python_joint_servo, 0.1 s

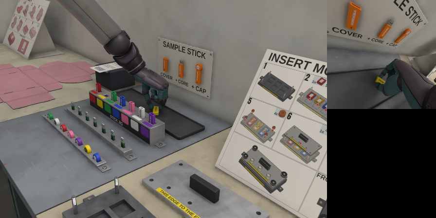R joints -6 67 1 69 119 -31 -84, 719 3 24, -1 0 -100, 77 -64 -1, 5, tips 15 33 124, 16 63 125, 7 44 67, -10 41 59, -22 40 54. Torso joints 737. Base. Camera 145 -735 447, 58 70 -42, 78 -63 1
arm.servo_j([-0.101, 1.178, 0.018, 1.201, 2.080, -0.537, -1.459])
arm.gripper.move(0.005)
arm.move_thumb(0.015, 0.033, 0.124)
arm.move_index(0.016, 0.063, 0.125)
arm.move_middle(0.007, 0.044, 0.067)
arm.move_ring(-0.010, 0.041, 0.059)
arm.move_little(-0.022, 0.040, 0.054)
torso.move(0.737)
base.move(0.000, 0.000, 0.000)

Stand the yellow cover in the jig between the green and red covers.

arm.servo_j([-0.101, 1.170, 0.005, 1.229, 2.042, -0.479, -1.457])
arm.gripper.move(0.000)
arm.move_thumb(0.015, 0.035, 0.123)
arm.move_index(0.016, 0.060, 0.124)
arm.move_ring(-0.010, 0.042, 0.059)
arm.move_little(-0.021, 0.040, 0.054)
